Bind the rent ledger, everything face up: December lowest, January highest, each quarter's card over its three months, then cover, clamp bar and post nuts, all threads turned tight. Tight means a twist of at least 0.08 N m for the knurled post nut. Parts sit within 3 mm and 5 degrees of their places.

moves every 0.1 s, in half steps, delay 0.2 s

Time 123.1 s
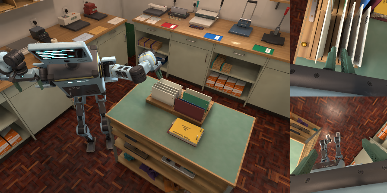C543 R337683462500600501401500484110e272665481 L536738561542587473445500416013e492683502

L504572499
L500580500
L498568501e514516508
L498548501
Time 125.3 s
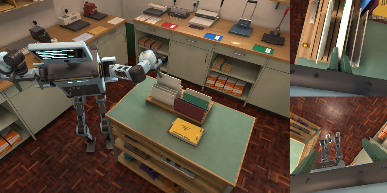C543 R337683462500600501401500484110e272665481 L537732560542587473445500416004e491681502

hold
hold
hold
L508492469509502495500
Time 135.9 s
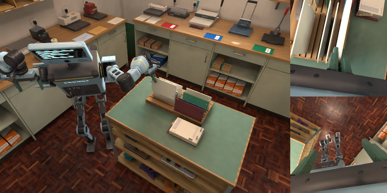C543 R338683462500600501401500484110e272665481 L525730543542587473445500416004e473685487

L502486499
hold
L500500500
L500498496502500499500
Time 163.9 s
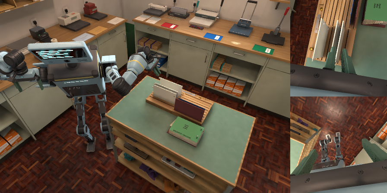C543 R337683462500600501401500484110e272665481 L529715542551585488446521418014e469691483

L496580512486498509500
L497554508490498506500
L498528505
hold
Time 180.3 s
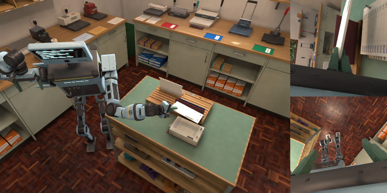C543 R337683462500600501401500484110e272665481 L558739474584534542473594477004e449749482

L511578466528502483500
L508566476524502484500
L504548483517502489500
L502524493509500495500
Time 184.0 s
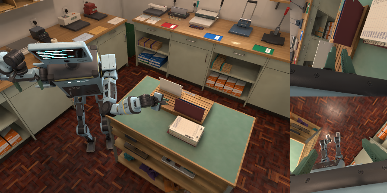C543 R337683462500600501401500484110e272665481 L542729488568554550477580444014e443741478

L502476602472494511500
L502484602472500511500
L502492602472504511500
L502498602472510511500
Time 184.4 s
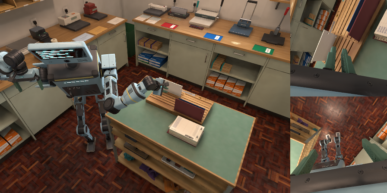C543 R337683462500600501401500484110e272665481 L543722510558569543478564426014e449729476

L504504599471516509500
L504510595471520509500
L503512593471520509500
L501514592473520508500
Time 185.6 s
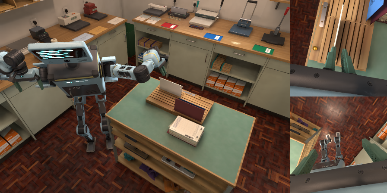C543 R337683462500600501401500484110e272665481 L544736569543587475446503416014e500686509

hold
hold
hold
hold
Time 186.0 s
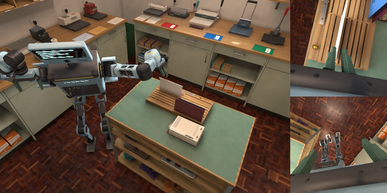C543 R337683462500600501401500484110e272665481 L544738572542587473446500416014e503686513

L500526500
L499554498
L500574500e508512503
L500578500
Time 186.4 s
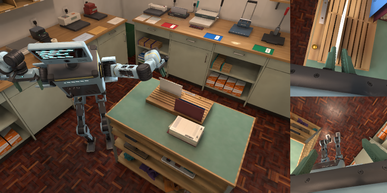C543 R337683462500600501401500484110e272665481 L544742572542587473446500416014e503687513

L500566500
L498548501
L498526501
L500508500
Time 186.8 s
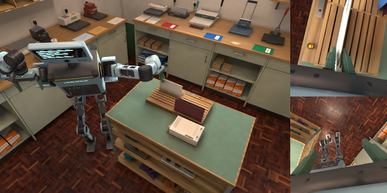C543 R337683462500600501401500484110e272665481 L544757572542587473446500416014e505690514

hold
L500498500500500500486
hold
hold
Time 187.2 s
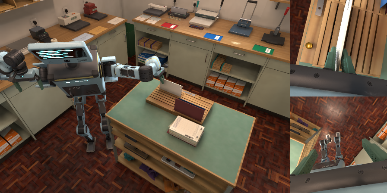C543 R337683462500600501401500484110e272665481 L544759572542587473446500416014e505691515

hold
hold
L500500500
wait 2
L500466500
L500432500
L500410500
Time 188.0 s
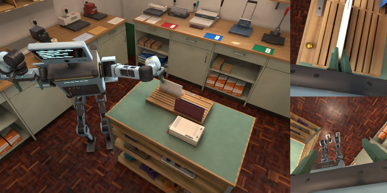C543 R337683462500600501401500484110e272665481 L544759572542587473446500416004e505691515

L502404499
L502412499e488474496
L500428500e489474500
L500458500
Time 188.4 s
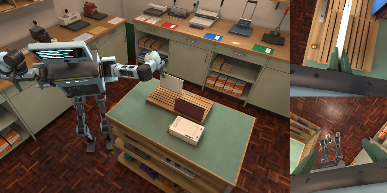C543 R337683462500600501401500484110e272665481 L544742572541587473446500416004e503687513

hold
hold
L500500500
L500498496501500497500
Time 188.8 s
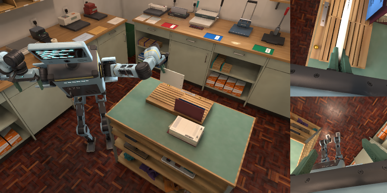C543 R337683462500600501401500484110e272665481 L544732572541587473446500416004e501684513

L506494470510500494500
L511488440519502488500
L513482416527502486500
L514480407530502482500
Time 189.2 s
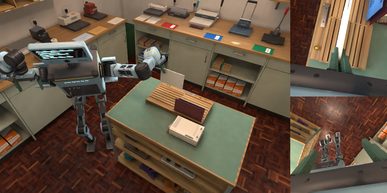C543 R337683462500600501401500484110e272665481 L545731570543587476446503416004e499685509

L516480406530502482500
L516480406530502482500
L517480404530504482500
L517482404530504482500
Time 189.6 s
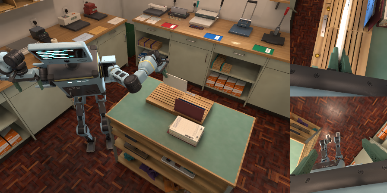C543 R337683462500600501401500484110e272665481 L548727550553584494447528420004e481696488

L517484404530502482500e421572466
L516488402530502482500e424572475
L516494402530504482500e437574486
L516498402530504482500e447574495
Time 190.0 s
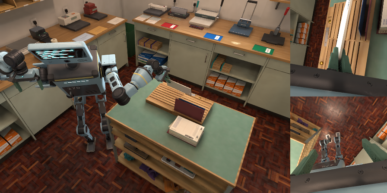C543 R337683462500600501401500484110e272665481 L551724529564576512450552430004e463712477

L516502402530502482500e458568501
L516506402530502482500e466562507
L514512403530504482500e478560510
L515514404530504482500e490554512
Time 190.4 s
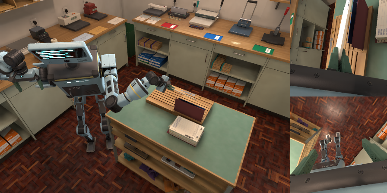C543 R337683462500600501401500484110e272665481 L555723508573563527457572446004e451728476

L515522404530502482500
L514530409530502482500
L513542416530504482500
L512554425530504482500
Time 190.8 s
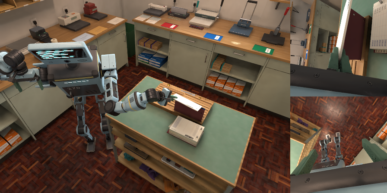C543 R337683462500600501401500484110e272665481 L558727487581545538467588465004e448740478

L510568436528502483500
L509580450528502483500
L505588464527504486500
L504588477521502488500
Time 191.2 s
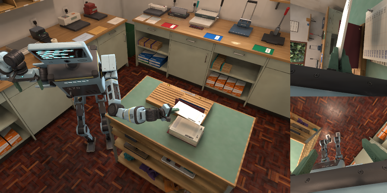C543 R337683462500600501401500484110e272665481 L560739470586525545479597486004e452751484

L502572489515502490500e515526522
L500552496510502494500
L500526500
L501508502502500499500
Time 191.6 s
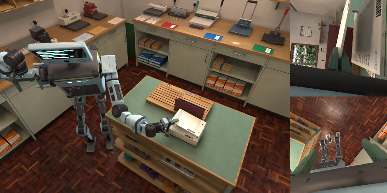C543 R338683462500600501401500484110e272665481 L561757464588509546489599503004e457760491

hold
hold
L496498489499496498500
L492498479499494498500
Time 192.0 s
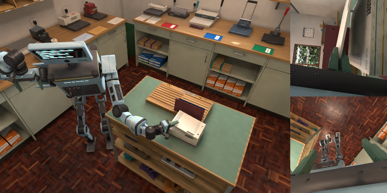C543 R337683462500600501401500484110e272665481 L561760464588507546489599506004e457761492

L494498483502496499500
hold
hold
hold
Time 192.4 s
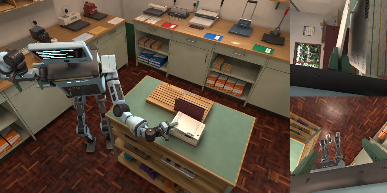C543 R337683462500600501401500484110e272665481 L560760461587506549490599506004e460758491

L502506499497500499500
L503512501
L503518501
L500522500
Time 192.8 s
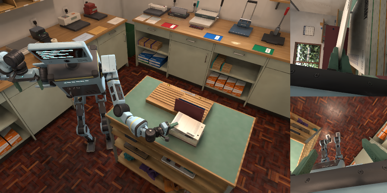C543 R337683462500600501401500484110e272665481 L560761461587506549490599505004e460758491

L500524500
L500528500500500504510
hold
L502508499502500506500
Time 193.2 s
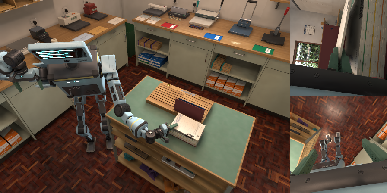C543 R337683462500600501401500484110e272665481 L560765461587504549493600504006e461759492

hold
hold
hold
hold
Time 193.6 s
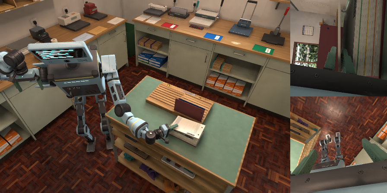C543 R337683462500600501401500484110e272665481 L561767461587506549490599505014e462759492

hold
hold
L470500484
L440500467
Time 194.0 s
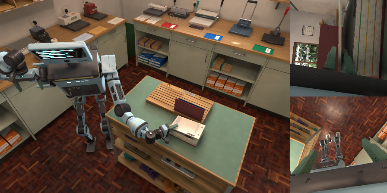C543 R337683462500600501401500484110e272665481 L561767461587507549490599505014e462759492

L423500456
L427500459
L450496474496500501500
L477488496491498504500
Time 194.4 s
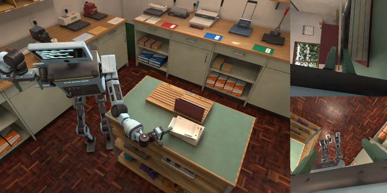C543 R337683462500600501401500484110e272665481 L548767454587507549489599505014e456759490

L504472522484496508500e471498492
L522460541476496511500e471496492
L527458549471494513500
L525462548469492514500
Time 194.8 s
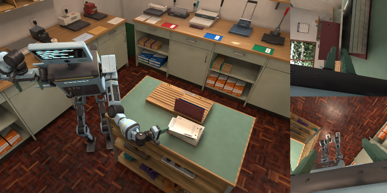C543 R337683462500600501401500484110e272665481 L545763455586515549485599496014e450759488

L523468545469490514500
L525468542468488512500
L525468542466488513500
L523468545466488513500
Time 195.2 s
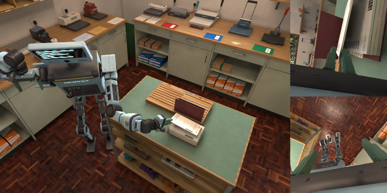C543 R337683462500600501401500484110e272665481 L550755465580535548476593472014e447755485

L523468545468488512500
L525470544469490514500
L525470544467494515500
L527470548467496515500
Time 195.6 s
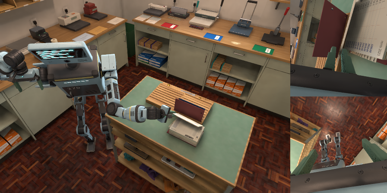C543 R337683462500600501401500484110e272665481 L556748475572554544471580448014e450747481

L529472547467500515500
L531472548467502515500
L531472548467506515500e536434495
L530474551469508514500
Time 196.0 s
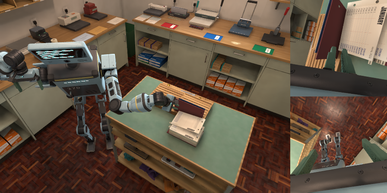C543 R337683462500600501401500484110e272665481 L562742485564572529464561429014e456736479

L530474551469508514500
L532476550469510514500
L532482550468510512500
L529490547468510512500
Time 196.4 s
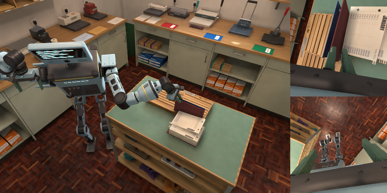C543 R337683462500600501401500484110e272665481 L569736496556582506454538420014e466722479

L526502541467506515500
L523514538470504516500
L518520530475502514500
L511520517482500509500
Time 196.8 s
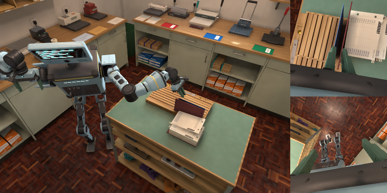C543 R337683462500600501401500484110e272665481 L574735504549586485447515417014e479709485

L505512509491498504500
hold
hold
hold
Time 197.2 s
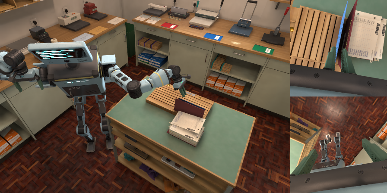C543 R337683462500600501401500484110e272665481 L577738509542586473446500416014e486706490

L498526501
L497554499500502500500e496522495
L499574498e496532495
L499578498e493538494
L498566501e497534497
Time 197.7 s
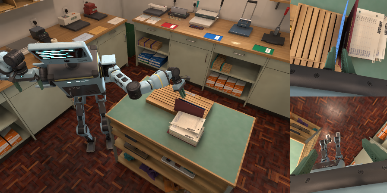C543 R337683462500600501401500484110e272665481 L577744509542586472446500416014e486708489

L498546501e497524499
L500526500
hold
hold
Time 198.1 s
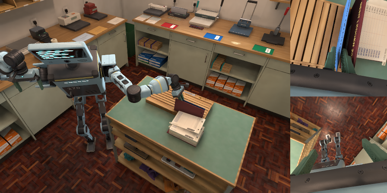C543 R337683462500600501401500484110e272665481 L576758509542586472446500416014e485715489

L500498500501500502486
hold
hold
hold
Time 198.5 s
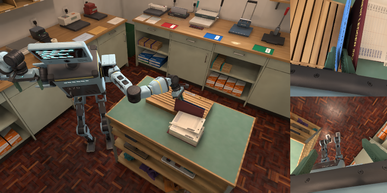C543 R337683462500600501401500484110e272665481 L576759509542587473445500416009e485716489

hold
hold
L500470500
L500438500
L498420501
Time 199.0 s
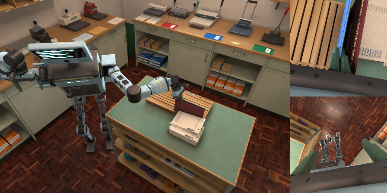C543 R337683462500600501401500484110e272665481 L576759509541587473445500416001e486716489

L498414501e504454505
L500410500e502452506
L502412499e500452506
L500424500e503460507
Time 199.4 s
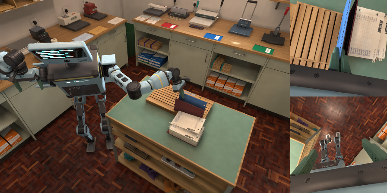C543 R337683462500600501401500484110e272665481 L576741509541587473445499416001e486708490

L501436502e501468508
L501462502e500482504
Le498494501
L501500497
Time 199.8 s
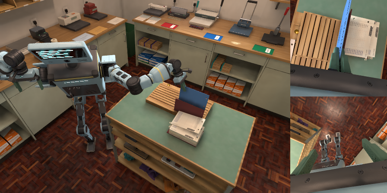C543 R337683462500600501401500484110e272665481 L576725509542587473446500416001e487699492

L501500497499500498500
hold
hold
L495494487510502494500
